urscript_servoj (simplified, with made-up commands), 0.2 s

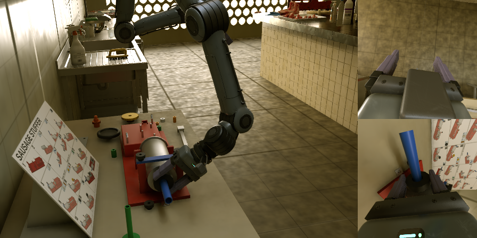R joints 32 46 -117 47 -61 26 7, 21 -513 76, -77 14 -62, -63 1 78, 59. L joints -15 7 0 125 -2 -70 2, 467 272 346, 64 6 -77, -3 -99 -10, 94. Torso joints 726. Base. Camera -101 -1440 643, 17 91 -37, 98 -20 -4
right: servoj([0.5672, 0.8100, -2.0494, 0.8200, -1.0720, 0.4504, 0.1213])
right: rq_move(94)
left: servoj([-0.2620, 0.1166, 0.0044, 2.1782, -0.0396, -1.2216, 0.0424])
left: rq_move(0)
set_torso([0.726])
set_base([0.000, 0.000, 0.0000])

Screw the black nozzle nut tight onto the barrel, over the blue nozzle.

right: servoj([0.5385, 0.6330, -2.1768, 0.5672, -1.1528, 0.6605, 0.0530])
right: rq_move(132)
left: servoj([-0.2625, 0.1076, 0.0178, 2.1801, -0.0537, -1.2236, 0.0393])
set_base([0.000, 0.000, -0.0001])
